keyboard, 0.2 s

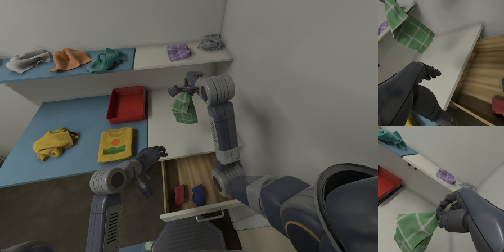R -1 372 460, -17 92 35, -17 -37 91, 0, tips 15 56 119, 21 67 125, 5 39 121, -13 52 122, -28 54 109. L -135 582 244, 9 98 15, -49 18 -85, 96, tips 15 12 123, 21 -102 125, 4 -106 126, -12 -107 121, -28 -103 103. Base. Head -10 52. Camera 1491, 0 79 61, 100 1 0

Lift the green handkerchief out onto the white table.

R> a3 f2 s1 q4 l1
